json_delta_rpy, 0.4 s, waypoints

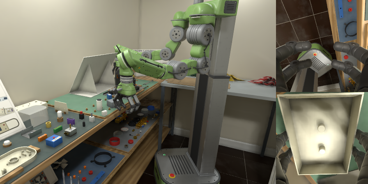R 535 -509 862, -1 0 -100, -61 79 0, 113, tips 19 -65 147, 18 64 146, -18 64 146, -18 -64 147. L 495 389 884, 1 -2 -100, 71 -71 2, 35, tips 18 26 131, 18 -25 131, -18 -26 131, -18 25 130. Base. Camera 525 1252 1248, -10 -95 -29, -100 9 2

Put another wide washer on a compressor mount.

{"right": {"position": {"x": -1.5, "y": 0.4, "z": 3.2}, "rotation": {"roll": 0.0, "pitch": 0.1, "yaw": 0.5}, "grip": 0.75, "thumb": {"thumb_x": 0.0, "thumb_y": 24.0, "thumb_z": 3.5}, "index": {"index_x": 0.0, "index_y": -37.9, "index_z": 1.8}, "middle": {"middle_x": 0.0, "middle_y": -38.2, "middle_z": 2.0}, "ring": {"ring_x": 0.0, "ring_y": 40.2, "ring_z": 1.3}}, "left": {"position": {"x": -0.2, "y": 0.0, "z": 0.0}, "rotation": {"roll": 0.0, "pitch": -0.1, "yaw": 0.0}, "thumb": {"thumb_x": 0.0, "thumb_y": -0.1, "thumb_z": 0.0}, "index": {"index_x": 0.0, "index_y": -0.2, "index_z": 0.1}, "middle": {"middle_x": 0.0, "middle_y": -0.1, "middle_z": -0.1}, "ring": {"ring_x": 0.0, "ring_y": -0.4, "ring_z": 0.5}}}
